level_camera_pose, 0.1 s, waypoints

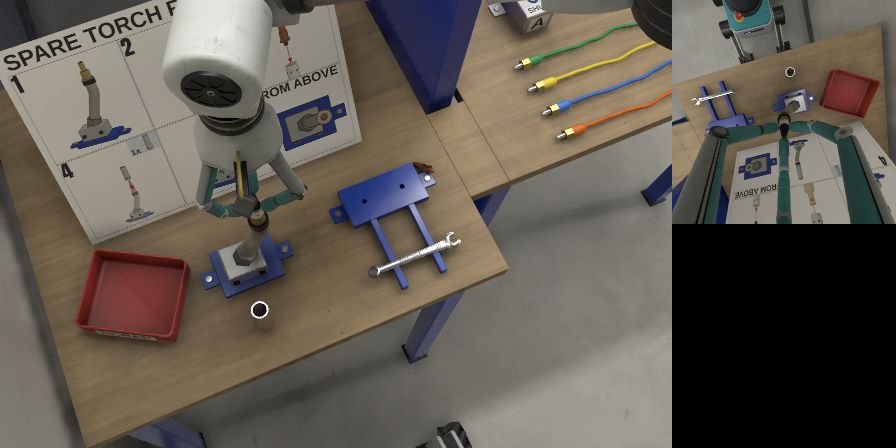R -87 771 333, 0 100 0, -93 0 37, 17, tips 0 -15 199, 13 8 200, -13 8 200. Camera 980, 1 93 37, 100 -1 0
R478693333500600500407500537017t500500500i500500500m500500500

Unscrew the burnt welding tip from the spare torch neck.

R478693333500600500452500588017i499500500
